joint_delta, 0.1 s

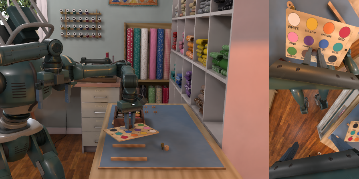R joints 114 24 -86 108 -64 96 -93, 350 -39 266, 0 0 -100, 0 100 0, 110. L joints 92 63 -93 108 -89 88 28, 434 298 104, 0 -1 -100, -30 -95 0, 18. Torso joints 320. Base. Camera 1271 -649 560, -63 74 -22, 76 65 1

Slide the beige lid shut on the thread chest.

R501500500500500500500500 L499526504526498503594482
